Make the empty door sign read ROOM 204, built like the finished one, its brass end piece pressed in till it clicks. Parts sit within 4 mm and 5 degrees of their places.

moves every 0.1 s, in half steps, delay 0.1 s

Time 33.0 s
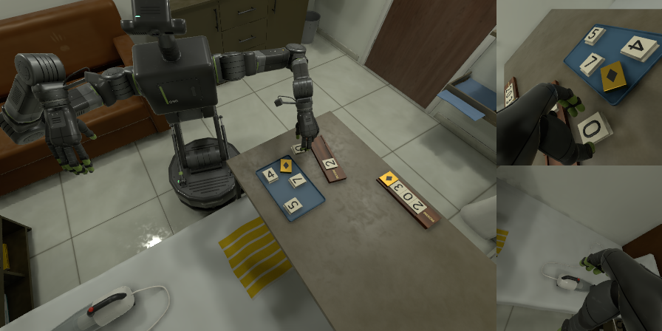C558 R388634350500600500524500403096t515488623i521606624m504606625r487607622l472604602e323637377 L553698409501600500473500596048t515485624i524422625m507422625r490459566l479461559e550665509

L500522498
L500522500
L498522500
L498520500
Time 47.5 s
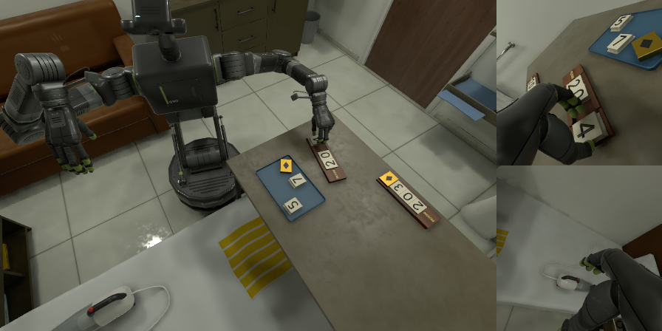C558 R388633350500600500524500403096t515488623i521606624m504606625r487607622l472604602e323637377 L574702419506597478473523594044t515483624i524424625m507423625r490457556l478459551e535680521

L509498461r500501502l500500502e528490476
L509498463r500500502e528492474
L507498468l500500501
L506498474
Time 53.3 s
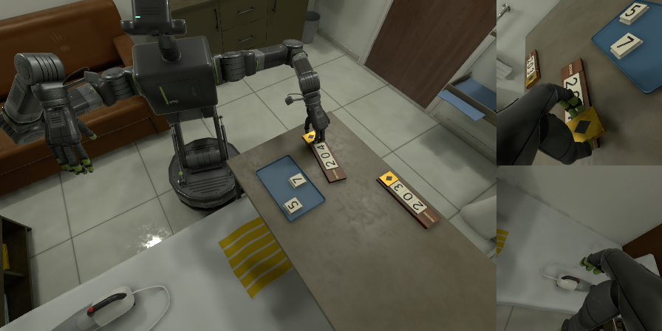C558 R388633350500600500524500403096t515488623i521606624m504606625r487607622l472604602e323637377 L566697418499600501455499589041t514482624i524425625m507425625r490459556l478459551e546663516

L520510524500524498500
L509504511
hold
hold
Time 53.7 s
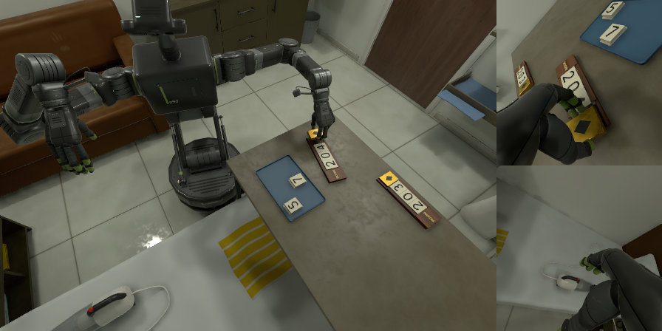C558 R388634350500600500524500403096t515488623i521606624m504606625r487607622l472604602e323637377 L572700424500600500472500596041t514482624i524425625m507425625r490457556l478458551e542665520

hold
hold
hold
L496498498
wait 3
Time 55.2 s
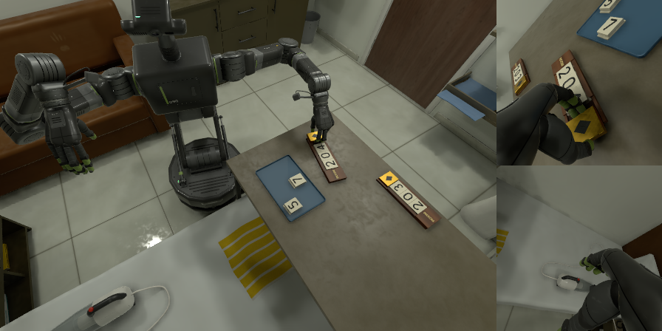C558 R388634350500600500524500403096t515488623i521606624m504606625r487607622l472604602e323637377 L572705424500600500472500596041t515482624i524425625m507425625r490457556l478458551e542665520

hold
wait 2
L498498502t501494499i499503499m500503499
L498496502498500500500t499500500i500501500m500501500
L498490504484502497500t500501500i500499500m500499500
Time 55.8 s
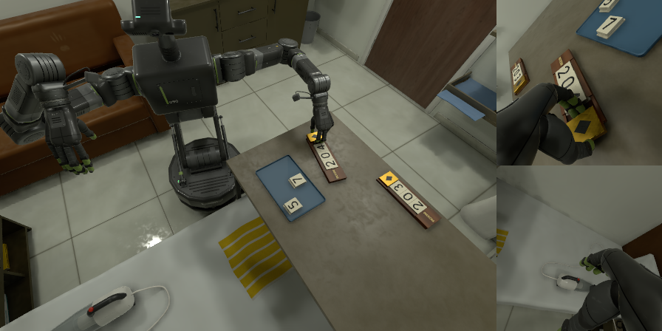C558 R388634350500600500524500403096t515488623i521606624m504606625r487607622l472604602e323637377 L572705424500600500472500596042t515482624i524425625m507425625r490457556l478458551e542666520

L497486506471502491500t500501500i500498500m500498500
L498484504463502489500t500501500i500497500m500497500e444546539
L500486498465500489500i500498500e452548526
L503492488476500494500t500501500r500501501l500500501
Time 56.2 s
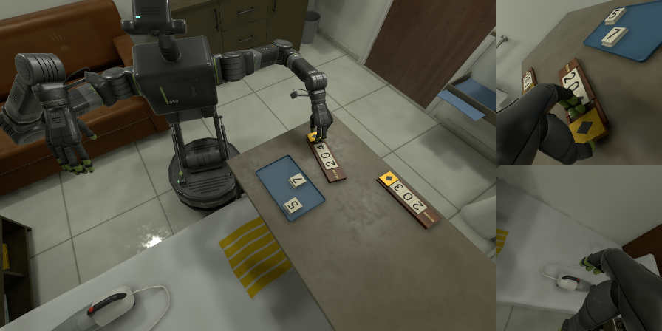C558 R388634350500600500524500403096t515488623i521606624m504606625r487607622l472604602e323637377 L572703424505599484474517595046t515484624i524423625m507423625r490457556l478458551e535671526

L504498482
L504498482r500500501
L501498490500500500500
L500492498
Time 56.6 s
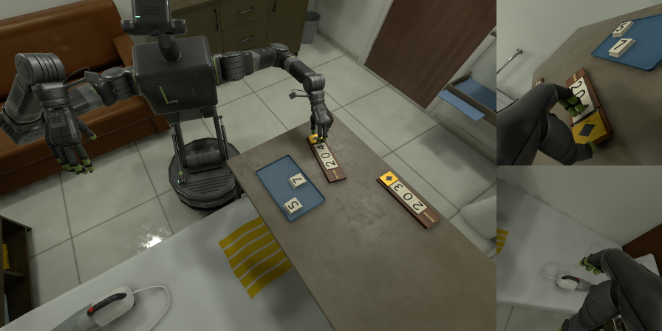C558 R388634350500600500524500403096t515488623i521606624m504606625r487607622l472604602e323637377 L573702421507596474474527593048t515485624i524422625m507422625r490458557l478458551e533674526

L498484500
L501480492l500501500
L504482480r500500502l501502503
L506492476r500503504l500501503
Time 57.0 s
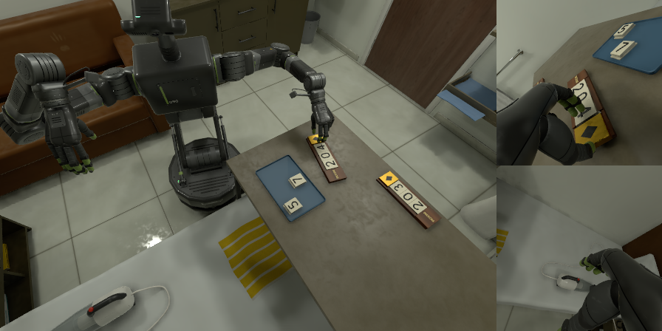C558 R388634350500600500524500403096t515488623i521606624m504606625r487607622l472604602e323637377 L573700420507596474474527593048t515485624i524422625m507422625r490457558l478459552e535673525

L506502480r500503504l500501503
L503510490r500500502
L500514496r500500502l501500502
L498510500r500500502e496510500
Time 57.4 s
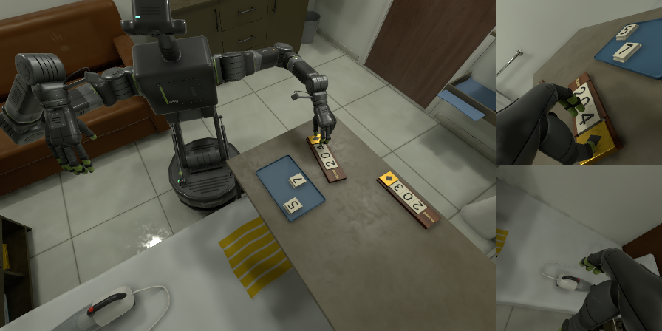C558 R388634350500600500524500403096t515488623i521606624m504606625r487607622l472604602e323637377 L574700416507596474474527593048t515485624i524422625m507422625r490460562l478461555e537672523

L498506502r500500502l501500502e496510500
L498498502r500500502l500500502
L497490508r500500502
L494490520l500500502
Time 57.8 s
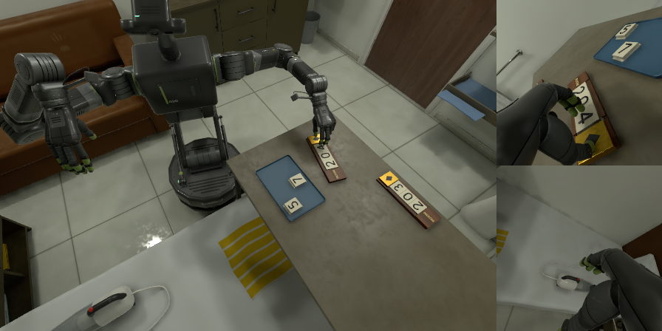C558 R388634350500600500524500403096t515488623i521606624m504606625r487607622l472604602e323637377 L574701417507596474474527593047t514484624i524422625m507422625r490459564l479460558e537673523

L491496529r500500501
L492508523
L495514508
L501514494
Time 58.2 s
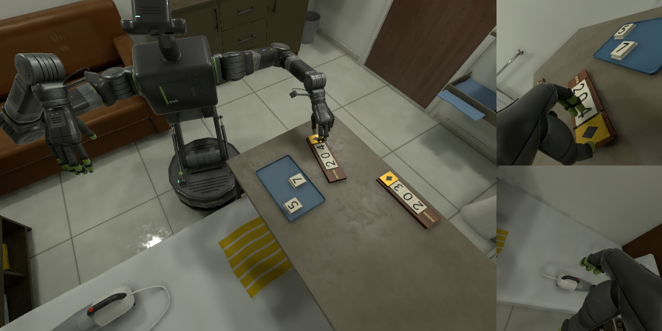C558 R388634350500600500524500403096t515488623i521606624m504606625r487607622l472604602e323637377 L573700421508596474474527593048t515485624i524422625m507422625r490460566l479460559e533674526

L503506488
hold
hold
L497496506
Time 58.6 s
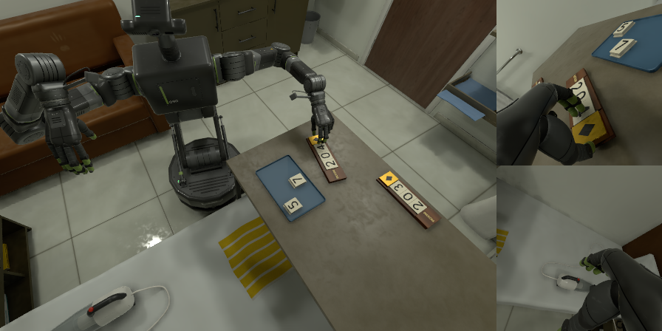C558 R388634350500600500524500403096t515488623i521606624m504606625r487607622l472604602e323637377 L573702419507596474474527593048t515485624i524422625m507422625r490460566l479460559e534673525

L495490514e487508509
L495478516e490508505
L495468512
L497474506
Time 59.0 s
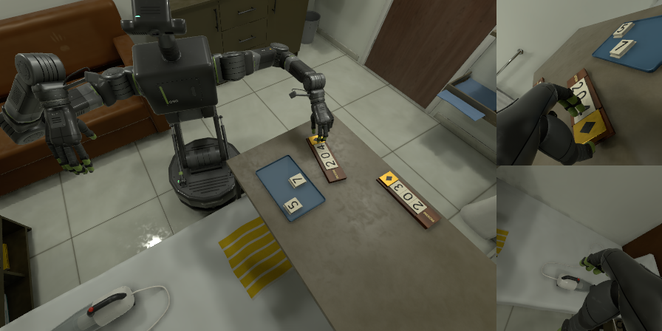C558 R388634350500600500524500403096t515488623i521606624m504606625r487607622l472604602e323637377 L573701422508596474474527593048t515485624i524422625m507422625r490460566l479460559e533674526

hold
hold
hold
hold
L504502482
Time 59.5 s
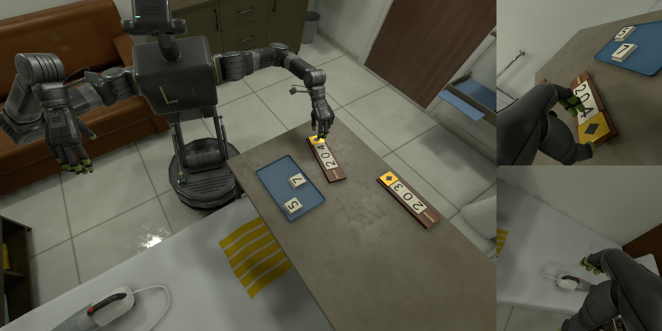C558 R388634350500600500524500403096t515488623i521606624m504606625r487607622l472604602e323637377 L573698422507596474474527593048t515485624i524422625m507422625r490460566l479460559e533674527

L507506468
L507510464498500500500
L506512474
L503512486
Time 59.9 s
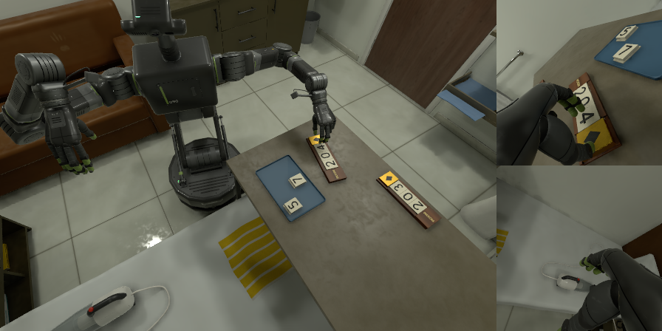C558 R388634350500600500524500403096t515488623i521606624m504606625r487607622l472604602e323637377 L574699417507596473474528593048t515485624i524422625m507422625r490460566l479460559e536672524

L500514496
L498510500
L498508500
L500498502e498506498
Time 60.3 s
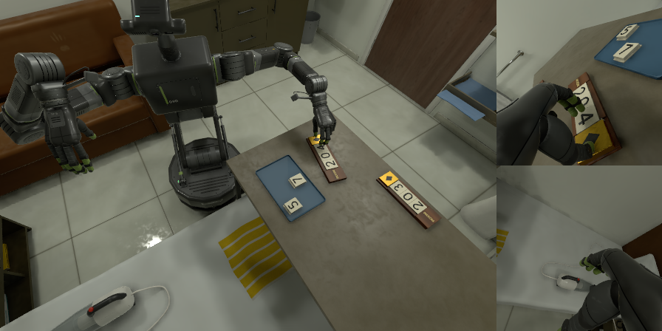C558 R388633350500600500524500403096t515488623i521606624m504606625r487607622l472604602e323637377 L574701416508596473474528592048t514484624i524422625m507422625r490460566l479460559e537672523

L497490506e494506503
L494490518e483510513
L489496529e474506522
L492510525e479506516
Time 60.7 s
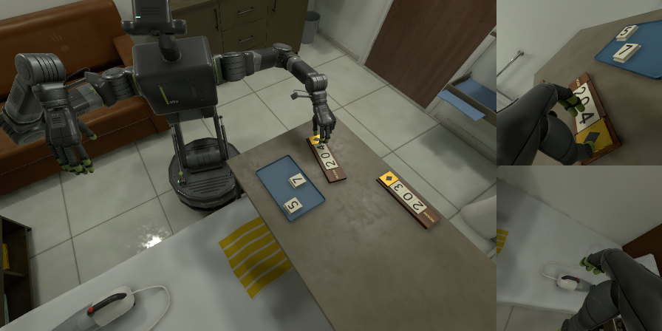C558 R388634349500600500524500403096t515488623i521606624m504606625r487607622l472604602e323637377 L574700418507596473474528592048t515485624i524422625m507422625r490460566l479460559e536673524

L495516510e489504507
L501514494e502504496
L503504488e507504493
L503498490e509500491
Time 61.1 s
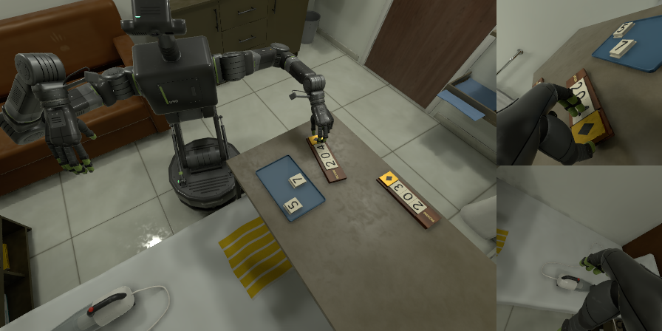C558 R388634350500600500524500403096t515488623i521606624m504606625r487607622l472604602e323637377 L573702420507596473474528592048t515485624i524422625m507422625r490460566l479460559e533674526

hold
L497496506
L495490512t500498500
L495478514
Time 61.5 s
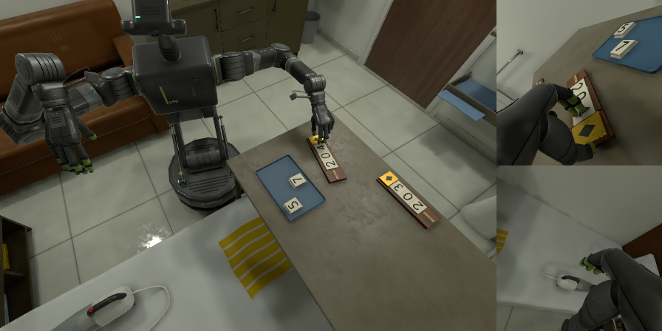C558 R388634350500600500524500403096t515488623i521606624m504606625r487607622l472604602e323637377 L573702420507596473474528592049t515485624i524422625m507422625r490460566l479460559e534674525

L495468512
L497474508
L498488502
hold
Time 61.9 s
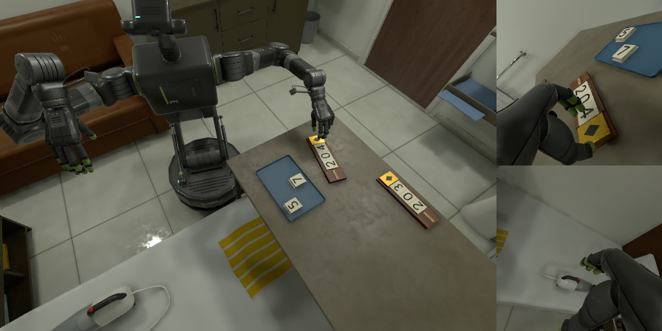C558 R388634350500600500524500403096t515488623i521606624m504606625r487607622l472604602e323637377 L573697422508596473474528592047t515484624i524422625m507422625r490460566l479460559e533673527

hold
hold
L508482501506500501500t500506500i500494500m499495500
L520462500514500503500t500511500i500489500m499489500e532478481
L536432497522500506500t500515500i500485500m500485500e556460461
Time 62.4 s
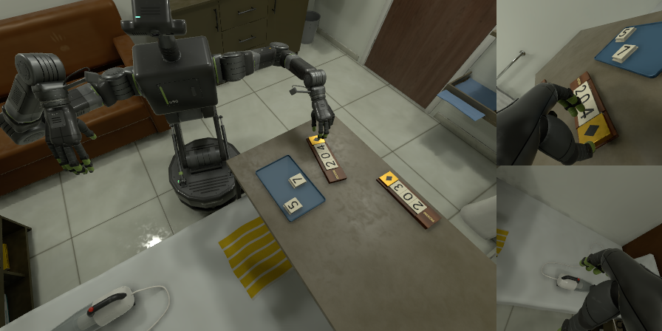C558 R388634350500600500524500403096t515488623i521606624m504606625r487607622l472604602e323637377 L573697422507596474474527593050t515486624i524420625m507420625r490460566l479460559e534672526

L545414496527500508500e569448444
L545412494529500509500e570446434
L539422495526500506500
L528442496518500504500
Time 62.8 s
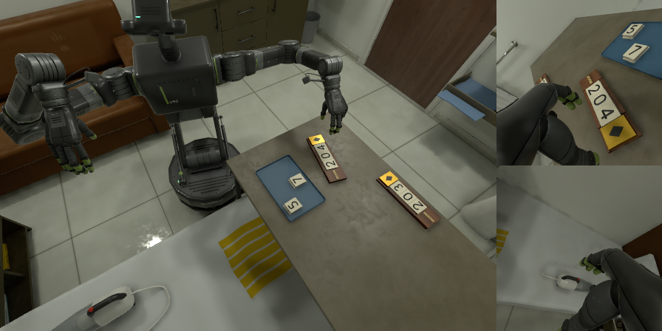C558 R388634350500600500524500403096t515488623i521606624m504606625r487607622l472604602e323637377 L581682422502600491473510596079t515500624i524406625m506406625r490460566l479460559e546664516

L518462500512500503500
L508480501508500501500
hold
hold
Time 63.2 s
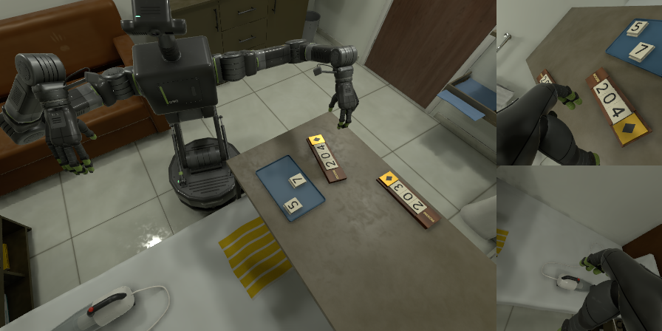C558 R388634350500600500524500403096t515488623i521606624m504606625r487607622l472604602e323637377 L586674422500600500473500596080t515501624i524406625m507406625r490460566l479460559e552658509

hold
hold
hold
hold
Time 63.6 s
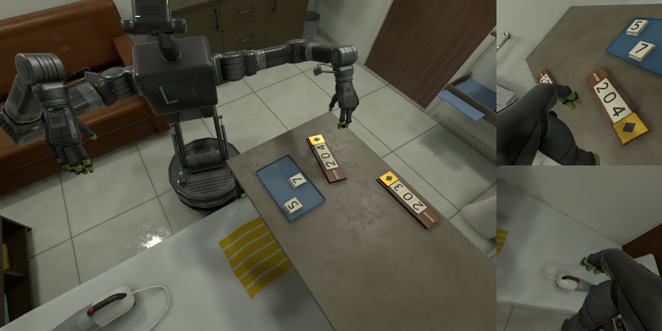C558 R388634350500600500524500403096t515488623i521606624m504606625r487607622l472604602e323637377 L586674422500600501473499596080t515501624i524406625m507406625r490460566l479460559e552658509

hold
hold
hold
hold
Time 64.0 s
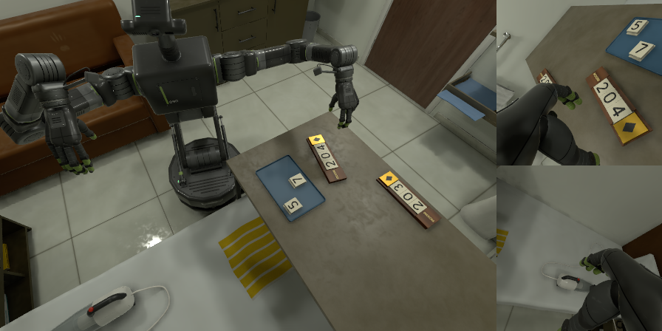C558 R388634350500600500524500403096t515488623i521606624m504606625r487607622l472604602e323637377 L586674422500600501473499596080t515501624i524406625m507406625r490460566l479460559e552658509

done
